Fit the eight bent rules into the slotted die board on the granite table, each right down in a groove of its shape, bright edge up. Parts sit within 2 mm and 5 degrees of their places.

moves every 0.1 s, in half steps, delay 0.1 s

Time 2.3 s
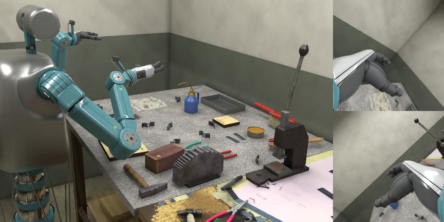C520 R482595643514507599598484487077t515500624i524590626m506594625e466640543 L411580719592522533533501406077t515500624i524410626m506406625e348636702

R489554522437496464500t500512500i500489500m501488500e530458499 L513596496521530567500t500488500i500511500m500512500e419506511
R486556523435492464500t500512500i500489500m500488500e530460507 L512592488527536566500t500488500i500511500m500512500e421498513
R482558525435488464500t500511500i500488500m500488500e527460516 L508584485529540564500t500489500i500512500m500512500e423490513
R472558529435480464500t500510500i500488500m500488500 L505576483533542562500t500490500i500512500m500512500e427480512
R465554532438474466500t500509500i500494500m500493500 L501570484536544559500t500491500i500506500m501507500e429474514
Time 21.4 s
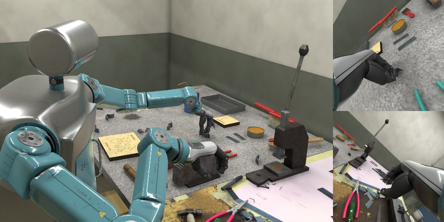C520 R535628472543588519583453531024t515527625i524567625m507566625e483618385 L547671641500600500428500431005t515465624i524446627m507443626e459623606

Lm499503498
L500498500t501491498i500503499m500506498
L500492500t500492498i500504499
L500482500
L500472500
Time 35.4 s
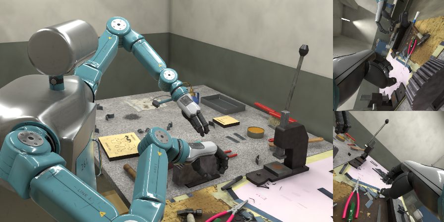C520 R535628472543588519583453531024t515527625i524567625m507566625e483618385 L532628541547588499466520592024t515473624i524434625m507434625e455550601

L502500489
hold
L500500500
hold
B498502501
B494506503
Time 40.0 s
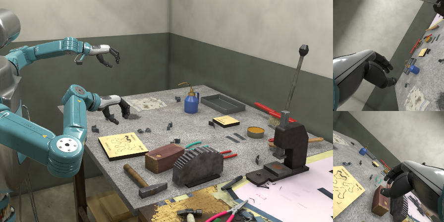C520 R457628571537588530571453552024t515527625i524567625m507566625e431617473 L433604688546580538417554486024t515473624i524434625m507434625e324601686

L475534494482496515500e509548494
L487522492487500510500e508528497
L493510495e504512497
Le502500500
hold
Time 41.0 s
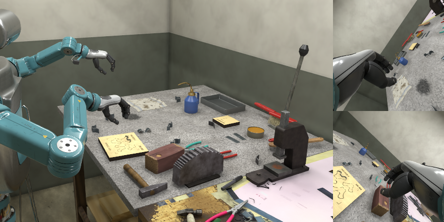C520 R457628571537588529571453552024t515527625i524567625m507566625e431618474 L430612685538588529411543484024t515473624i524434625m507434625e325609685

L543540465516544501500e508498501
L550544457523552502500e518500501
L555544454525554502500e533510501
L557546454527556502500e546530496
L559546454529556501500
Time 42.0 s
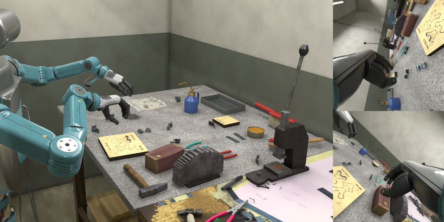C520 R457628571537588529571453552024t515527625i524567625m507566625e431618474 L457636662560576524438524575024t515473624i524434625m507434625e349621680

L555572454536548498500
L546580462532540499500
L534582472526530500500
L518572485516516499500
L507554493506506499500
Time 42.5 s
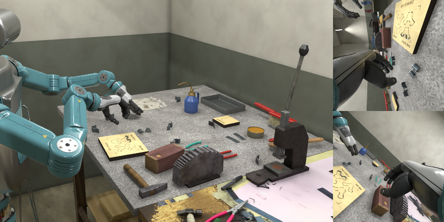C520 R457628571537588529571453552024t515527625i524567625m507566625e431618474 L470655652568570521469501595024t515473624i524434625m507434625e362629672

L500530500
hold
hold
L500500500
hold
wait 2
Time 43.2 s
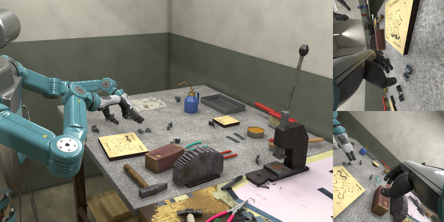C520 R457628571537588529571453552024t515527625i524567625m507566625e431618474 L470661652569569521470500595024t515473624i524434625m507434625e362631671

L502500500
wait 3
L500498500t500501501i500498501
Lt500509502i499488503m499508494
Lt500523502i497477502m498521476
Lt500532499i494471499m499522461
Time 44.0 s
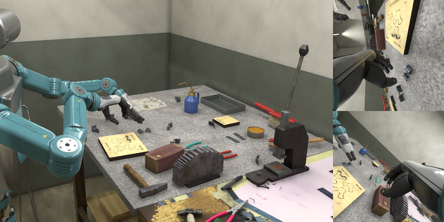C520 R457628571537588529571453552024t515527625i524567625m507566625e431618474 L470660652569569521470500595031t515478626i523425628m506440621e362631671

Lt500528497i495474496m500512461
Lt500518496i496484496m500501478
Li497493498m501501492
Lm501500495
Lt500501500
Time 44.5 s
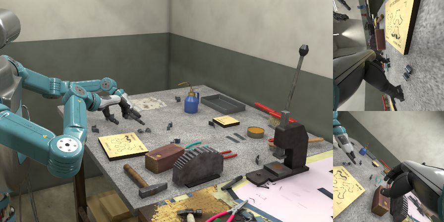C520 R457628571537588529571453552024t515527625i524567625m507566625e431618474 L470660652569569521470500595071t515511623i516394624m506457578e362631671

Lt500492502i499502501
Lt500485502i499506501
Lt500484501i499511501
Lt500488500i500513500
Lt500489500i500512500
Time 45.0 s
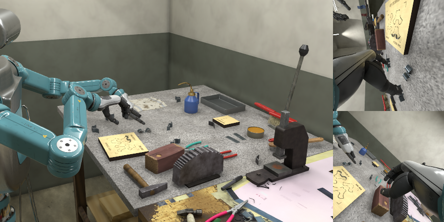C520 R457628571537588529571453552024t515527625i524567625m507566625e431618474 L470660652569569522470500595050t515497625i515405626m506457574e362631671

Lt500487500i500511500
Lt500487500i500512500
Li500512500
Lt500498500i500505500
Lt500499500i500505500
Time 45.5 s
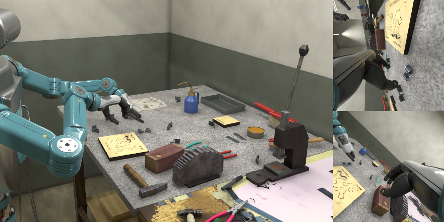C520 R457628571537588529571453552024t515527625i524567625m507566625e431618474 L470660652569569521470500595025t515480625i515424625m506457574e362631671

hold
Li500502500
L500502500t500497500i500503500
L496512499t500499500i500501500
L491526497
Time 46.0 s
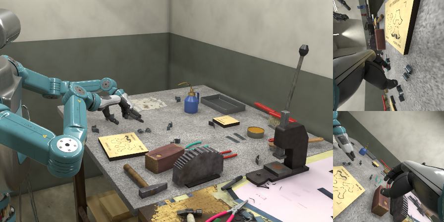C520 R457628571537588529571453552024t515527625i524567625m507566625e431618474 L470661652569569521470500595021t515479625i515428625m506457574e361631671

L489534498i500499500
L493536497
L500534500
L504536501
L506532501
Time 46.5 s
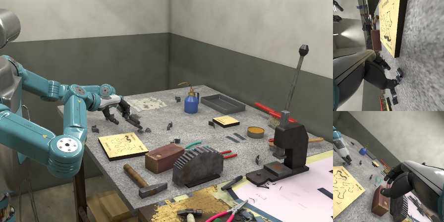C520 R457628571537588529571453552024t515527625i524567625m507566625e431618474 L469670651569569521470500595022t515479625i515427625m506457574e360634669

L506528501
L504518501
hold
hold
Lt500497500i500503500
Lt500494500i500505500
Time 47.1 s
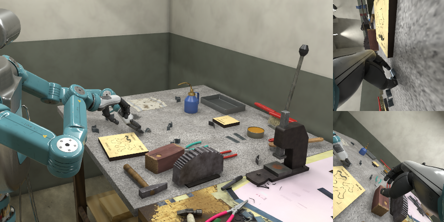C520 R457628571537588529571453552024t515527625i524567625m507566625e431618474 L470674652569569521470500595021t515479625i515428625m506457574e361636668

Li500505500
Lt500495500i500506500
Lt500495500i500506500
Lt500495500i500506500
Lt500499500i500502500
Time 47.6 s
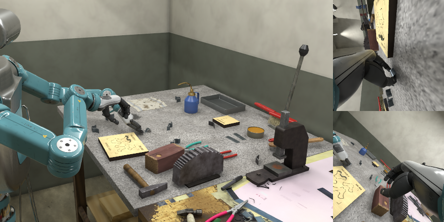C520 R457628571537588529571453552024t515527625i524567625m507566625e431618474 L470674652569569521470500595010t515471625i515435626m506457574e361636668

Lt500496498i500505498
Lt501492497i501509497m500500497
Lt501495498i501505498
Lt500499500i500501500m500500497
Lm500500497
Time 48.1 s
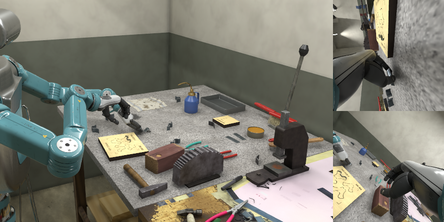C520 R457628571537588529571453552024t515527625i524567625m507566625e431618474 L470674652569569522470500595002t516466623i516441624m506457571e361636668

hold
Lm500499498
Lt500499500i500501500
hold
hold
Lt500499500
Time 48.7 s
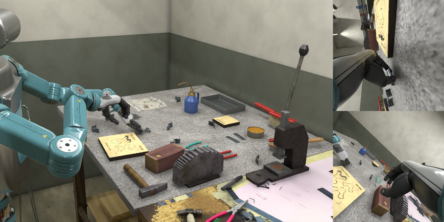C520 R457628571537588529571453552024t515527625i524567625m507566625e431618474 L470674652569569522470500595003t515467623i516441625m507456568e361636668

hold
Li500501500
Lt500499500
L502498502499500504500
L504492501496500513500t500498500
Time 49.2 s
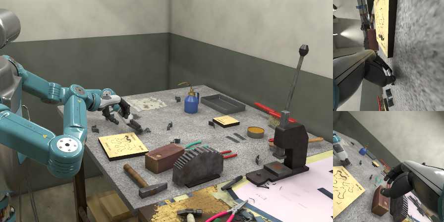C520 R457628571537588529571453552024t515527625i524567625m507566625e431618474 L470674652569570521470500595003t516467624i516441625m507456568e362636668

L506484501493500521500i500502500
L507482503492500524500
L507482503492498524500
L508482501492494526500t500498499i501503499
L510482498492490526500
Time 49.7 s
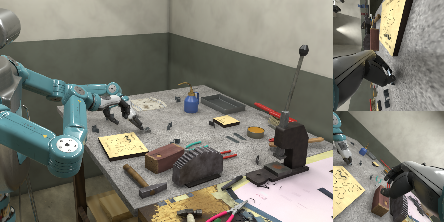C520 R457628571537588529571453552024t515527625i524567625m507566625e431618474 L471671652554582517469500595002t516466624i516442625m507456568e371630667

L510482498492484524500
L510484496490478524500t500498500i500502500
L510484496490472524500
L512486496487466522500
L512486498487462520500t500498500
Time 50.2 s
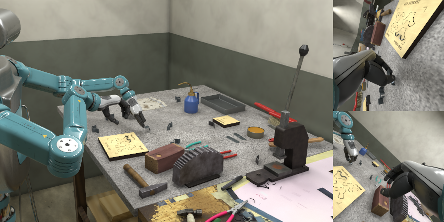C520 R457628571537588529571453552024t515527625i524567625m507566625e431618474 L473667651531593518452500588001t516465624i516443625m507456568e379625664

L512488500485458521500i500503499
L514486502483454519500
L515488504481450517500t500497499
L513488506480446515500
L512490510478442514500
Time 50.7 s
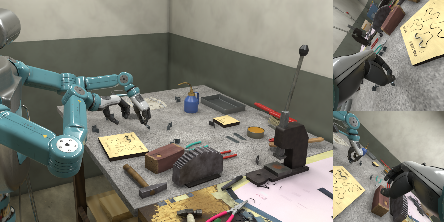C520 R457628571537588529571453552024t515527625i524567625m507566625e431618474 L475664651508599510421500561001t516465624i516443625m507456568e384622661

L510490513477440510500
L509492515477438508500e495496507
L505494519475438506500
L504494522474436502500
L498496527474434500500t500495499i500504499m500500499
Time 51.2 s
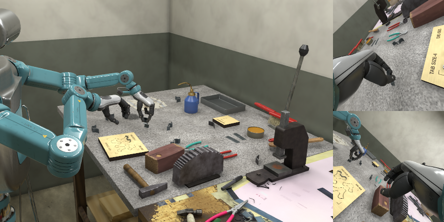C520 R457628571537588530571453552024t515527625i524567625m507566625e431618473 L477662654499600490401500511001t516465624i516443625m507456568e382622662

L496494527475434496500i501505499m500500498
L492498526475434494500t501494498i501506498m500500498
L488498524476434490500t501493498m500500497
L484500525476434488500i501506498
L482500523477436486500m500499498
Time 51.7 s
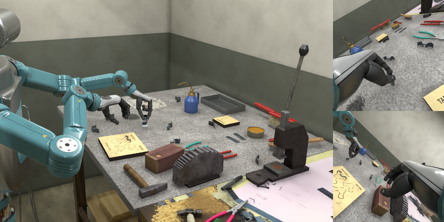C520 R457628571536588530571453552024t515527625i524567625m507566625e431618473 L476661661516595472412500453001t515465624i516443625m507456565e373628666

L479502520479436483500m500499498
L477502518483438481500
L476504514485440480500
L475504510486444478500e470534489
L475506506488446478500e473536484
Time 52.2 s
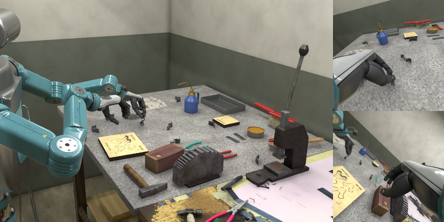C520 R457628571536588530571453552024t515527625i524567625m507566625e431618473 L471661666546584473450500414001t515465624i516443625m507455563e364637665

L473506507490450475500
L474508502492454475500
L478508500496456474500
L479510497498460474500
L479510495498466474500
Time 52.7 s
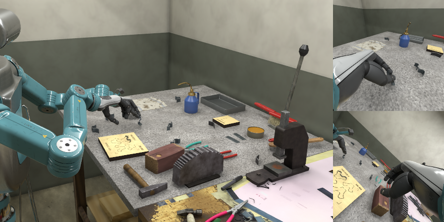C520 R457628571537588529571453552024t515527625i524567625m507566625e431618473 L465662667572569493490500400001t515465624i516443625m507455563e358648658

L481510495500472474500
L483512495502478475500e482524475
L485514494504484475500
L485514496504490475500
L487514496502496475500
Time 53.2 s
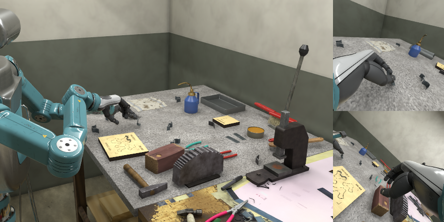C520 R457628571537588530571453552024t515527625i524567625m507566625e431618473 L461664667586551509511500401001t515465624i516443625m507455563e352655651

L488514498502498473500
L488516500504498473500
L490514500504500477500
hold
hold
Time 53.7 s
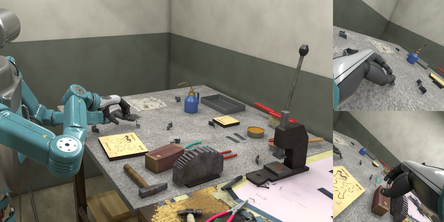C520 R457628571537588529571453552024t515527625i524567625m507566625e431618473 L459667667594531512512500401001t515465624i516443625m507455563e346658648

hold
L500504498
L500506498
L500508500
L500508500
Lt500499499i500501499m500500502
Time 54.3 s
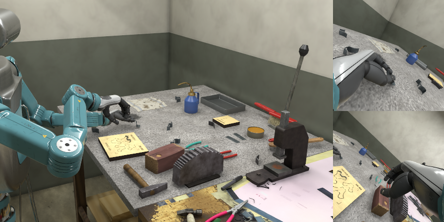C520 R457628571537588529571453552024t515527625i524567625m507566625e431618473 L459668667594531512512500401001t515465624i516443625m507455563e346658647

Lt500508500i499492500m500503505
Lt500514500i499485500m500501507
Lt500513501i499486501m499501508
hold
hold
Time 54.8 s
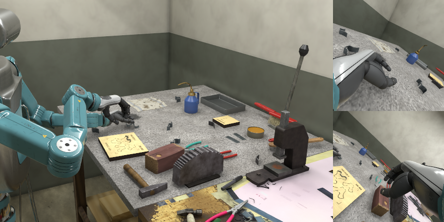C520 R457628571537588529571453552024t515527625i524567625m507566625e431618473 L459668666594531511512500401019t515477624i515429625m506457572e346658647

Lm500500502
hold
hold
L498496500
L492482499e496494513
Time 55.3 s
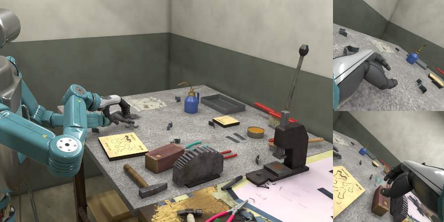C520 R457628571537588529571453552024t515527625i524567625m507566625e431618473 L458668666594531511512500401022t515479624i515427626m506457574e346658647

L486464498
L492450499
L502446500
L511450502
L512458502
